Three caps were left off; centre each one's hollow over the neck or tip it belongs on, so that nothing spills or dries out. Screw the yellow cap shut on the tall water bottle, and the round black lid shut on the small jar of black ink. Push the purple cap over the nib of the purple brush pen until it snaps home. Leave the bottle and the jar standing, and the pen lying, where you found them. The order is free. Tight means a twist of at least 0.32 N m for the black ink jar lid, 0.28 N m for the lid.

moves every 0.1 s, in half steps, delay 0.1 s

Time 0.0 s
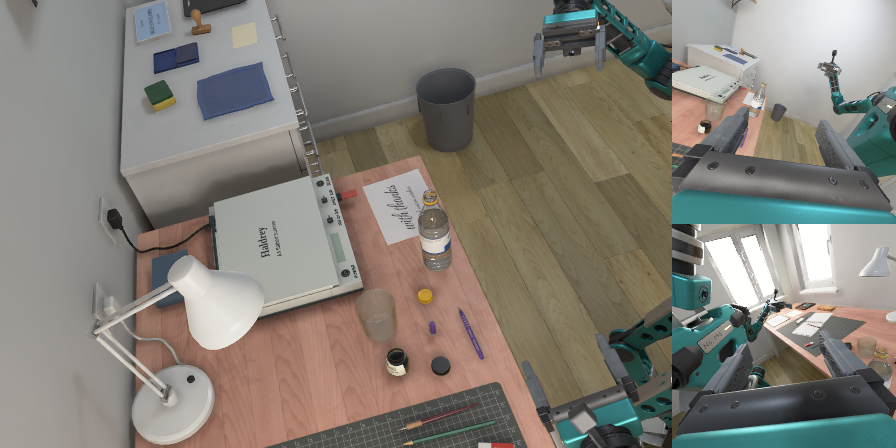C546 R571688506473507404405513528094e637735548 L539710376486507599596476515094e608746331

hold
Re513488510
Re535466525
Re544452533
Re543448532
Re539446527
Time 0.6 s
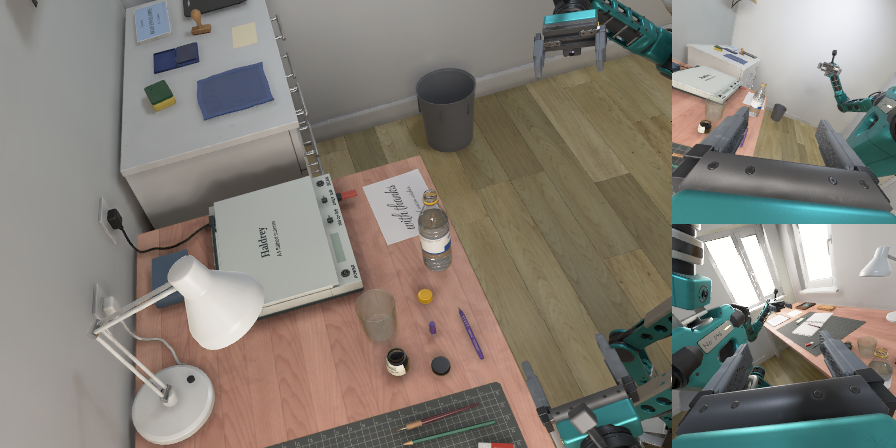C546 R571688506473507404405513528094e646726555 L539710376486507599596476515094e608747331

Re535446522
Re530444519
Re524446516
Re523454512
Re519454510
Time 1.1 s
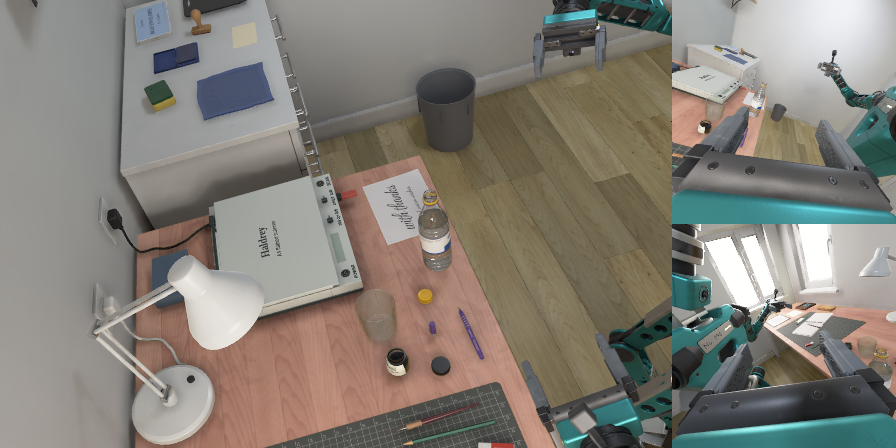C546 R571688506473507404405513528094e654712559 L539710376486507599596477515094e608746331

Re515456508
Re512466505
Re511470504
Re508468503
Re505468503
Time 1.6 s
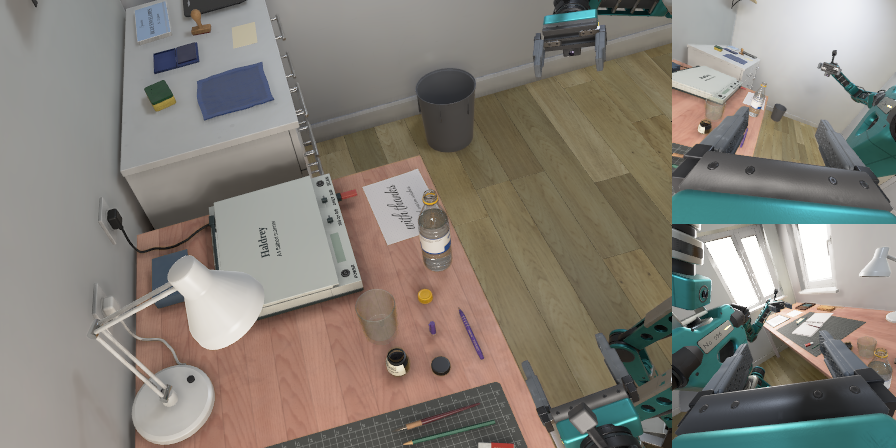C546 R571688506473507404405513528094e657702561 L539710376486507599596477515094e608746331

Re507476502
Re504478502
Re504476502
Re504478502
Re501480502
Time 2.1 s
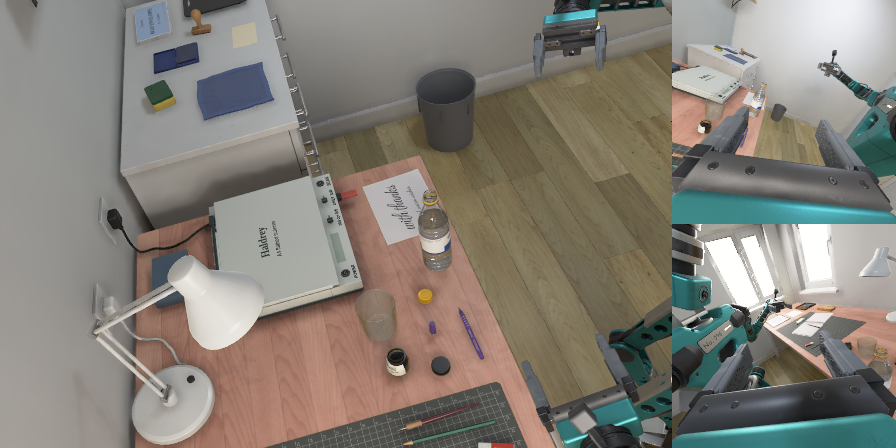C546 R571688506473507404405513528094e658695561 L539710376486507599596477515094e608746331

Re503480500 Le500498500
Re503480500 Le499500498
Re502482499 Le497500497
Re502482499
Re502482499 Le501496502
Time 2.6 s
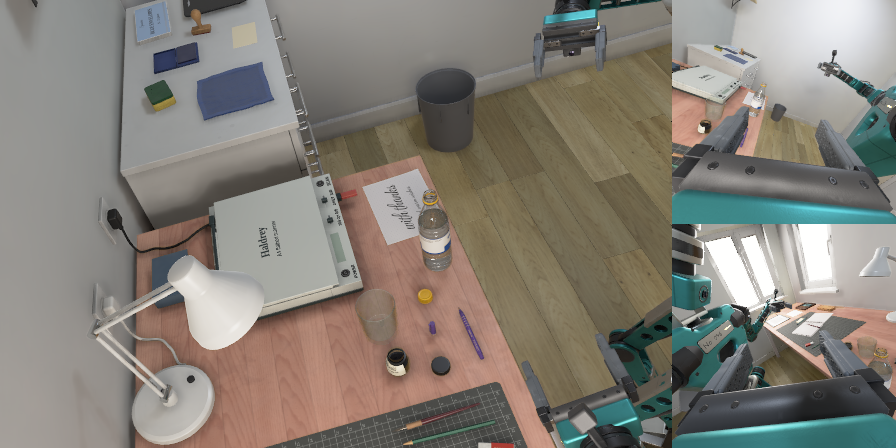C546 R571688506473507404405513528094e659690561 L539710376486507599596477515094e608746331

Re500480497
Re503478497
hold
R496504495502502499460e499486498 L500502503500500500460
R489514491502504499460e497490500 L498506507498500501460
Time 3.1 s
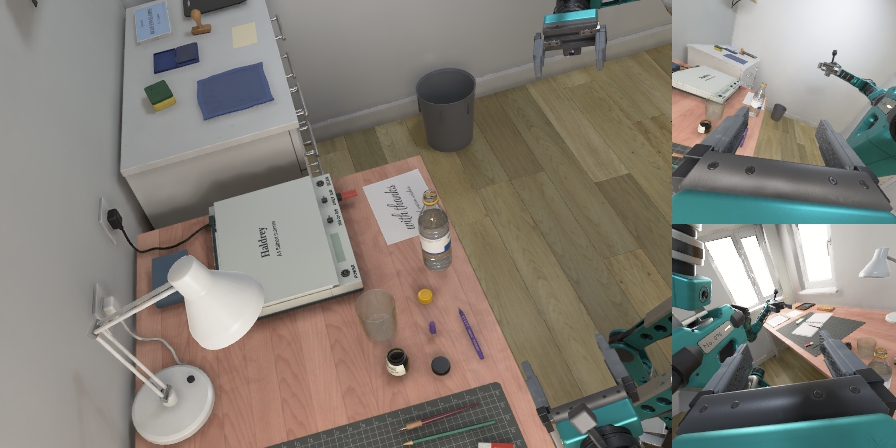C546 R570688505472507404405514529091e659685561 L539711376486507599596476515094e608746331

R479528479504508499460e490496501 L494512511496500501460
R466546466507514496460e483498502 L492518518493500501500
R452560457510518494460e474500504 L488524526491500502460
R444570448512522492465e464498504 L483532536489500502460
R440574446512524492500e456496504 L480540541487500503466
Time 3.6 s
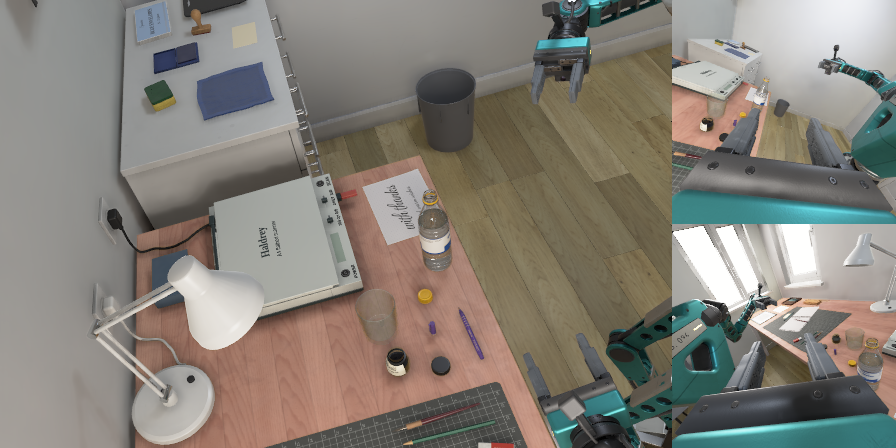C546 R560701495460516410411515543046e653684562 L536716382486514598596479517057e607746331

R440576446513524491500e443496501 L480544544484500503500
R440576446513524491500e436494500 L478546545483500504500
R440576446512526492500 L478546548483500504500
R442574447513526494500 L478546548484498503500
R442574447515526493500 L478546545484498503500
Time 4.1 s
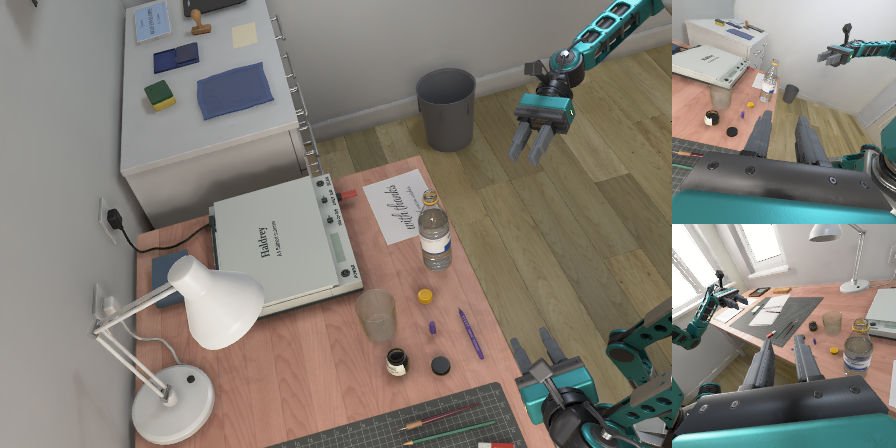C546 R543722480442529424424515563029e634684561 L530729396485528595597485519032e603747330

R442574447513526491500 L478546545483500504500
R442576447513526491500 L478548545483500504500
R440576449512526492500e397524457 L478546545484500503500
R442574447513526494500e399536447 L477546546484498503500
R442574447515526493500 L477546546484498503500
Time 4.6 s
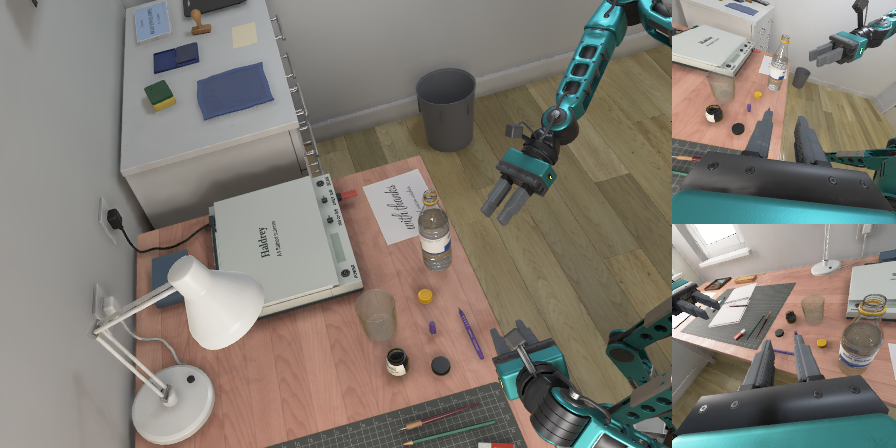C546 R527743466429543444443511581029e606689551 L524742409484542589597492521032e594745329

R442574447513526491500 L478544545484500503500
R443574449512526492500 L478544542484500503500
R444574448512524492500 L479540540484498503500
R447570451512524492500 L482534534487498503500e466508516
R451562455510522494500 L485528526491500502500
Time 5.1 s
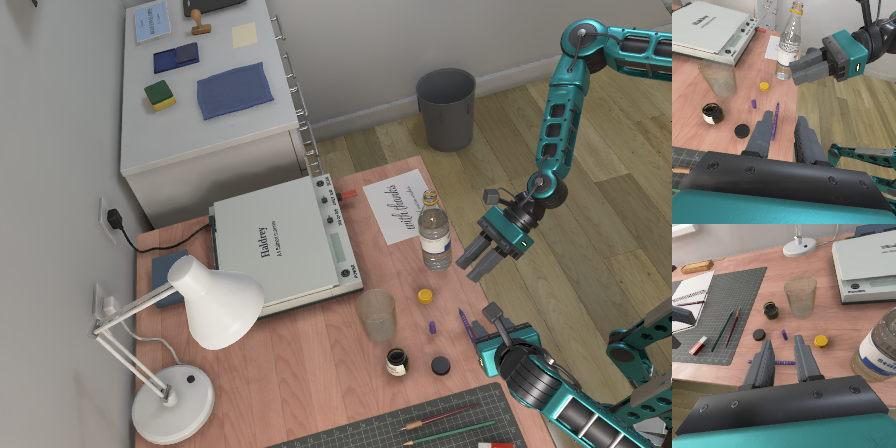C546 R511764452422554468463503593029e583699528 L518754420482554582598499522032e583745331

R463550463509516495500 L490520519493500501500
R476532476505510496500 L493512514
R487518488502506499500 L497506508
R493506495
L500500500498500501500
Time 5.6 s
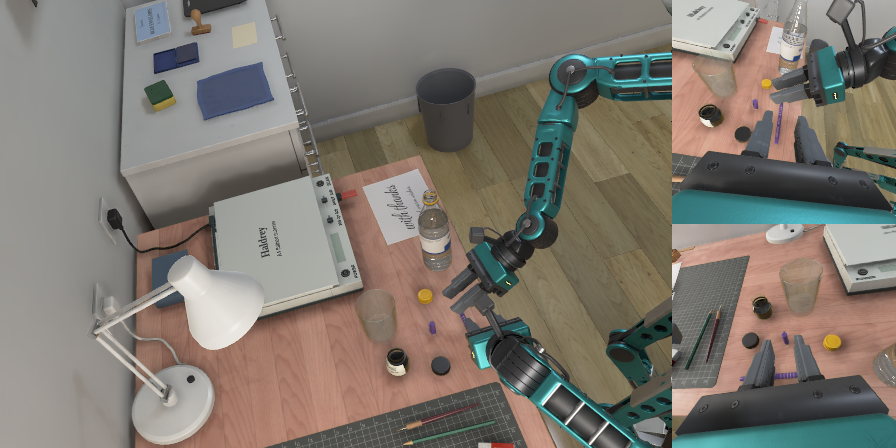C546 R505772446421557477472500596029e577704516 L517757424482557580598500522032e580746333

L500500500
L500500500500500500500
hold
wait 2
R496508498
R489518496
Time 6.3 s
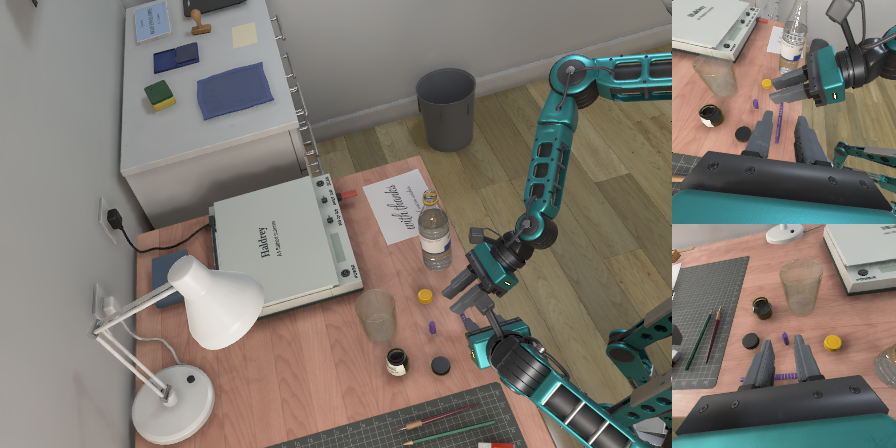C546 R505772446421557477472500596029e577704515 L517757424482557580598500522032e580746333

R483526493
R479532494
R479534494
R479532494
R479532491
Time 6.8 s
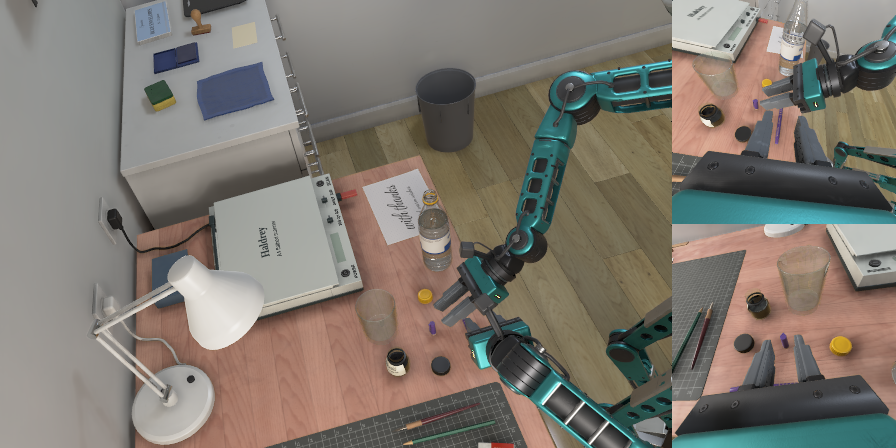C546 R499781444421557477472500596029e577711510 L517757424482557580598500522032e580746333

R481532493
R483528496
R487520498
R493510498
R499502498
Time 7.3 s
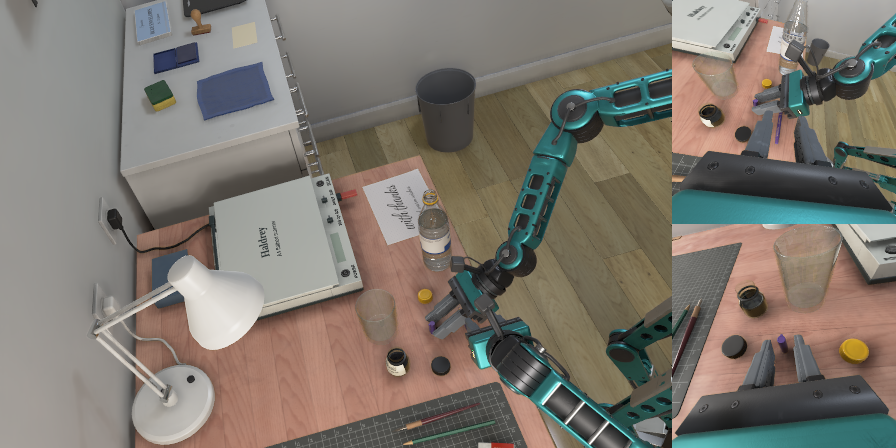C546 R495787443421557477472500596029e577716505 L517757424482557580598500522032e580746333

hold
hold
R500500500500500500470
hold
hold
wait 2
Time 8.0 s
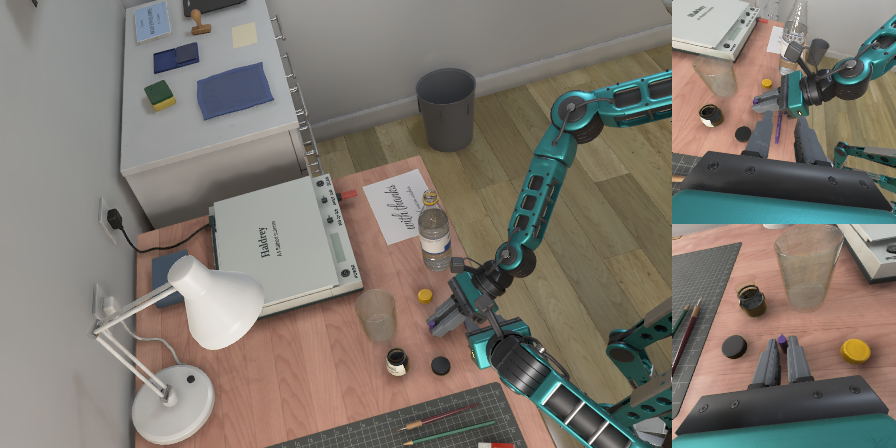C546 R495787443421557477472500596010e576716505 L517757424482557580598500522032e580746333

hold
R500498500
R503488500 L500502503
R505474503
R510450505 L500504503
R514424504 L498506504
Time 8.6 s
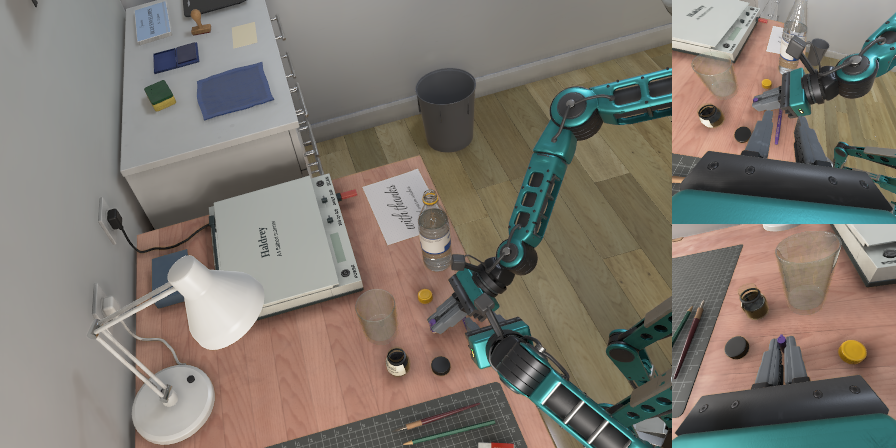C546 R496783443421557477472500596010e576711508 L517757424482557580598500522032e580746334

R512406505 L498508507
R507398505 L498510510
R503394503 L498514513
R503394503499500498500 L499516514
R506396510495502497500 L497518515
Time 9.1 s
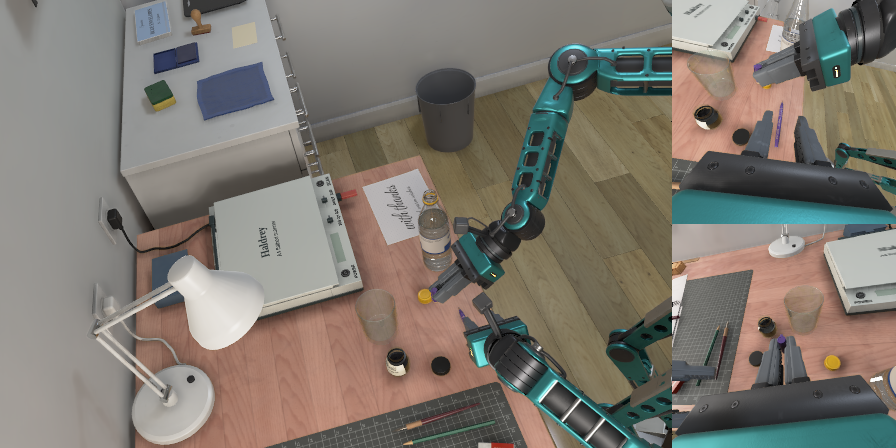C546 R499755444421557477472500596010e576689514 L516760427482557580598500522032e579748336

R514400522486504493500 L496520517
R528420545468506488500 L496522520
R542446561452508481500 L494524521
R547476570444510477500 L496524522
R547500567439510476500 L496524522
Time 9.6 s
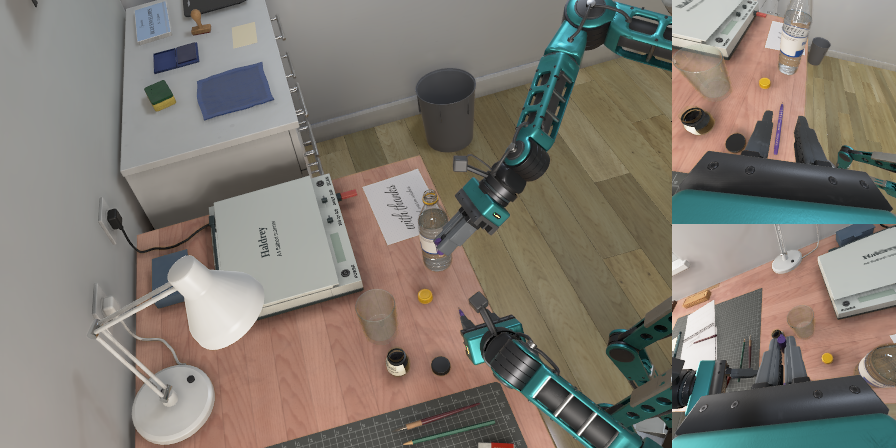C546 R506734455426558465479530593010e589679534 L515767432482557580598500522032e578751340

R541524557438510474500 L496522520
R533540548438510474500 L497522518
R525556532439510476500 L496520517
R515570521439512476500 L496516514
R509582511439512476500 L496514511
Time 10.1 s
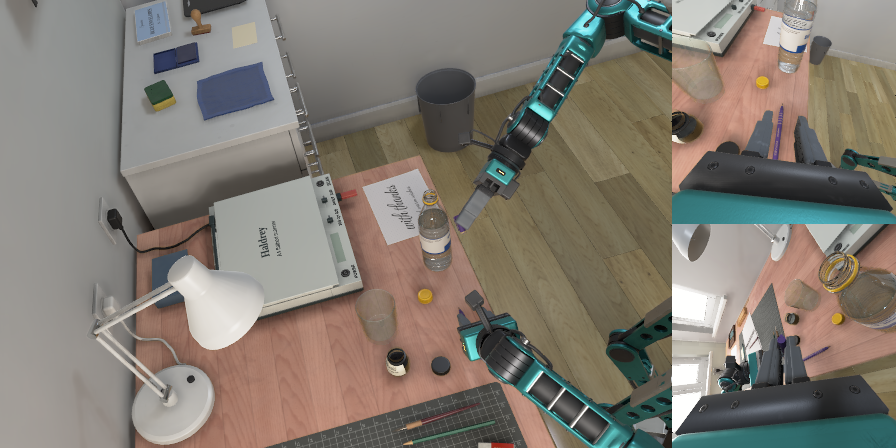C546 R516744468434546440501580560010e603695549 L514773437482557580598500522032e577754345

R505586503441510477500 L498512510
R502582499445510479500 L498508507
R502574499452508481500 L498506504
R503554500467506486500 L498504504
R501532502479504491500 L500504503
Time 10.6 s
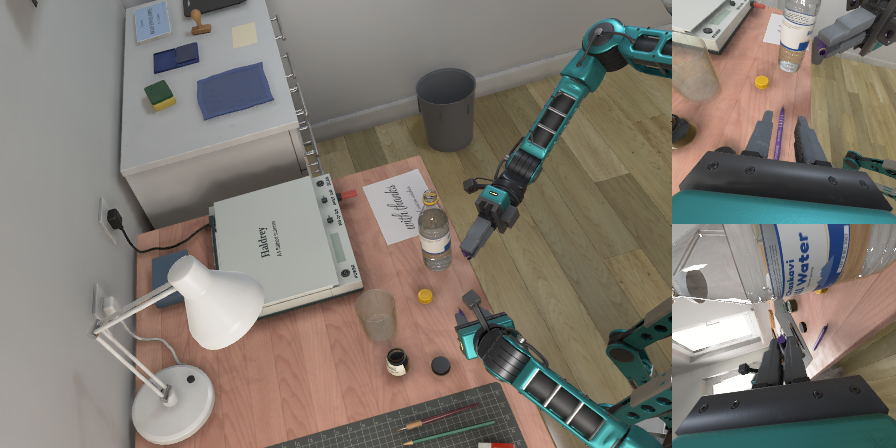C546 R517766469435524428523597512010e601711544 L513775440482557580598500522032e577755346

R500512500
hold
L500500500
hold
R500500500
hold
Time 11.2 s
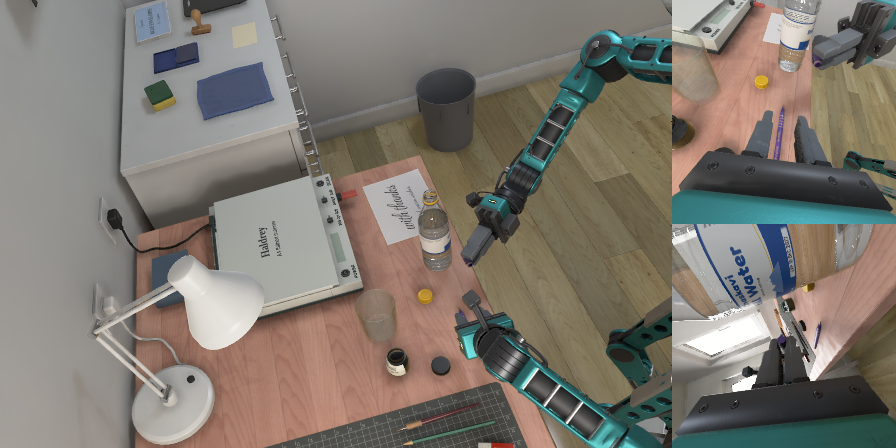C546 R517768469435522427525597506010e601712544 L513776440482557580598500522032e577755347

hold
L498510504
L498524507
L498540510
L498550510
L500544506
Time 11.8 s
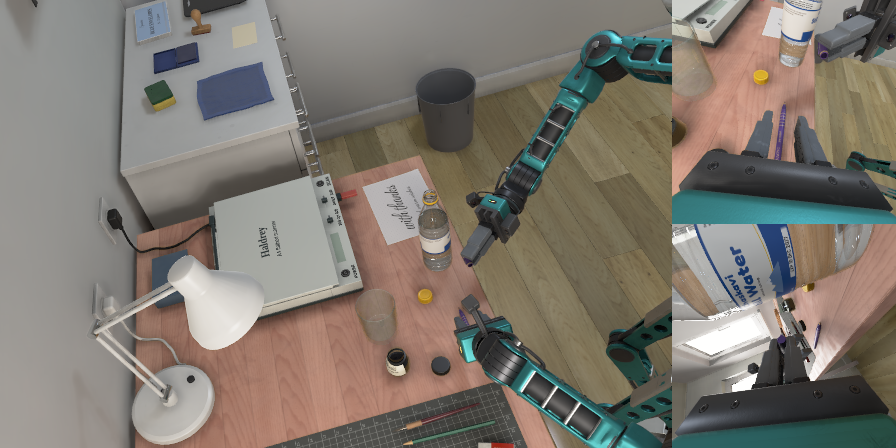C546 R517768469435522427525597506010e601712544 L513784442482557580598500522032e578757349

L500528500
L500514500
hold
L500500500
hold
L500500500500500500468
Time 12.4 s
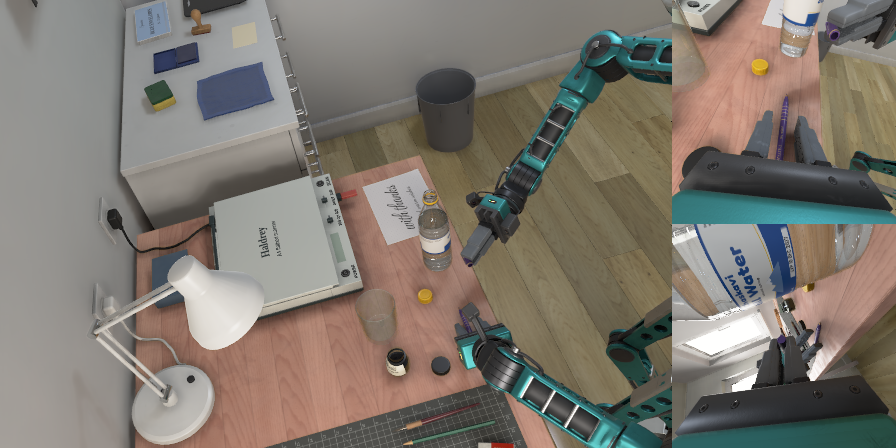C546 R517768469435522427525597506010e601712544 L513788442482557580598500522032e579758350

hold
hold
hold
hold
hold
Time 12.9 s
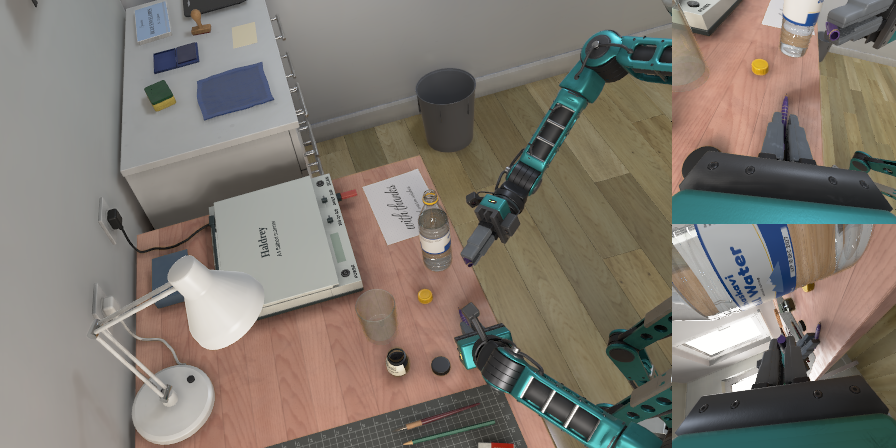C546 R517768469435522427525597506010e601712544 L513788442482557580598500522009e579758350

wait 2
L500486500
L503470500
L515446503e501496492
L531426508e503496492
L540422516503500500500
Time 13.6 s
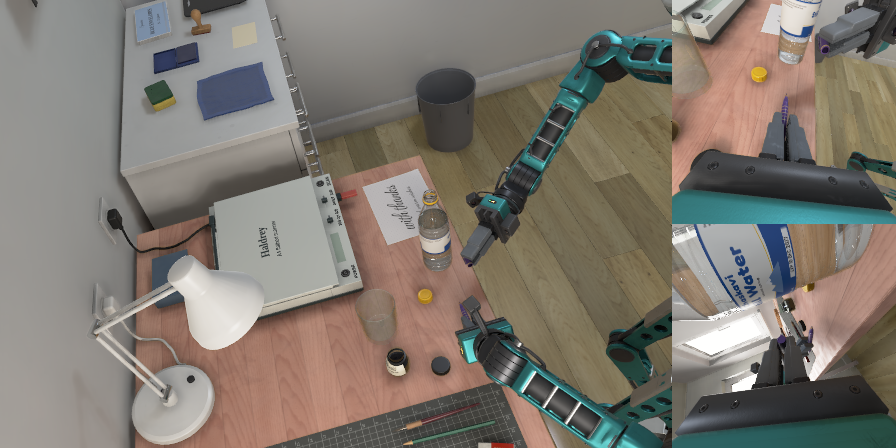C546 R517768469435522427525597506010e601712544 L515779443482557580598500522009e579757348

L541432523
L526460527
L506486529
L497496518
hold
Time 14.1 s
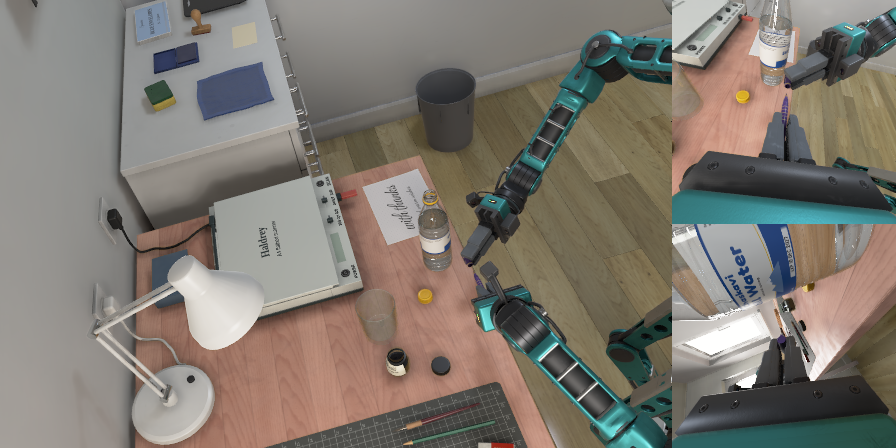C546 R517768469435522427525597506010e601712544 L522766449482556581598500522009e577757351

hold
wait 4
L500502506
L499502511
L498502513
L496502514
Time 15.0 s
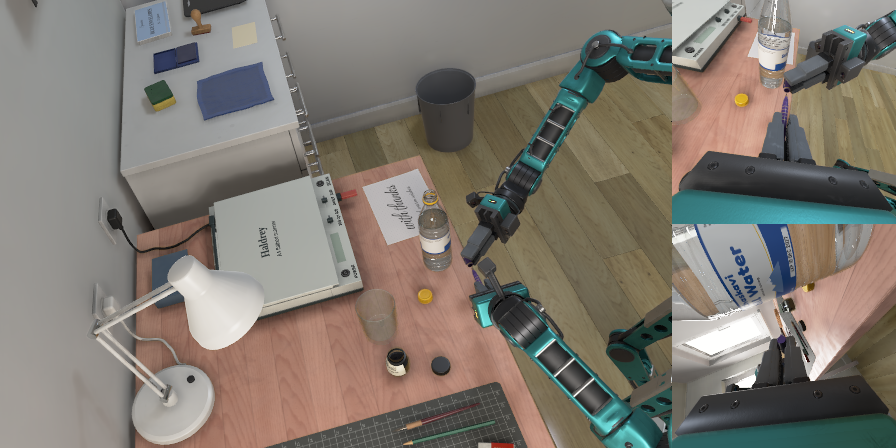C546 R517768469435522427525597506010e601712544 L522767451482556581598500522009e576758353

L496500514
L498498510
L500500506
hold
hold
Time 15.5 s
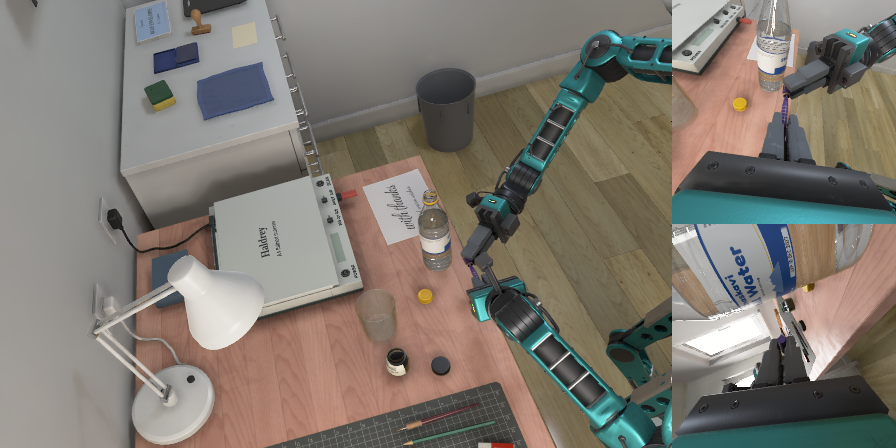C546 R517768469435522427525597506010e601712544 L521767453482556581598500522009e575759355

hold
L498498504
L498498507
L498498507
L498500504
L500502503
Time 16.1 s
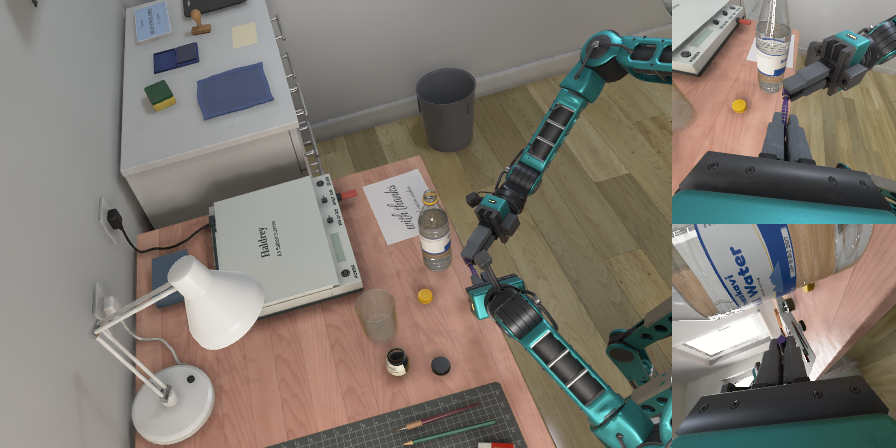C546 R517768469435522427525597506010e601712544 L521766455482556581598500522009e575759356

L500502503
L500500506
L498498507
hold
hold
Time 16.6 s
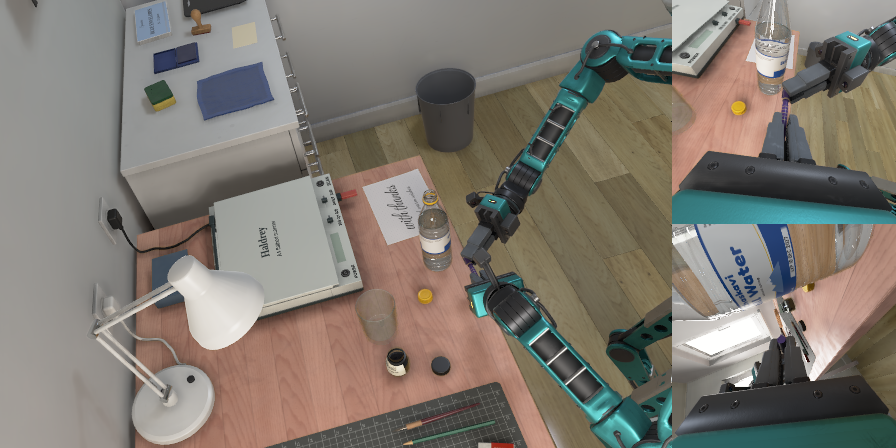C546 R517768469435522427525597506010e601712544 L520767456482556581598500522009e574759357

hold
L498500507
L498500513
L497500515
L495500515
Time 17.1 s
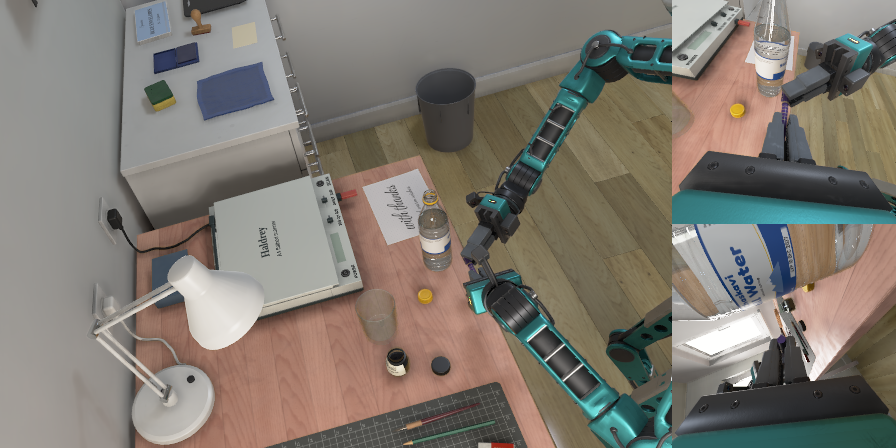C546 R517768470435522427525597506010e601712544 L520767458482556581598500522009e573760359

L496498517
L496498520
L496498522
L497498524
hold
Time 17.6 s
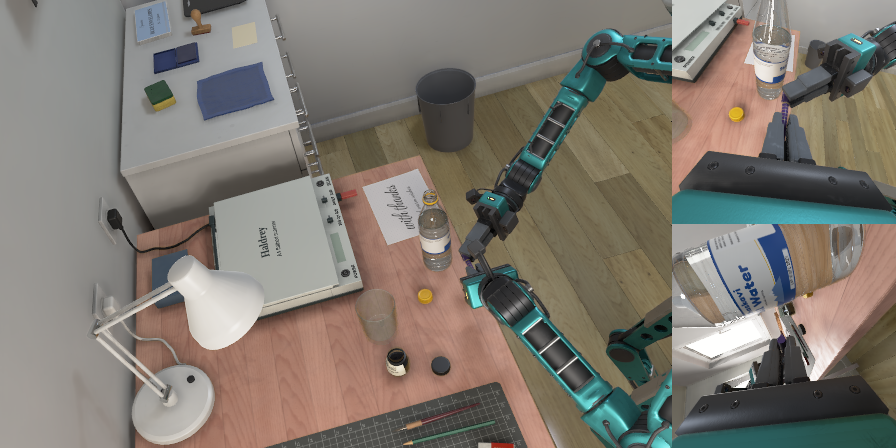C546 R516769472433522429526596506010e602712545 L519767461482558580598500522009e571760362

hold
hold
L501498504
L503498495
L505498488
L505500485
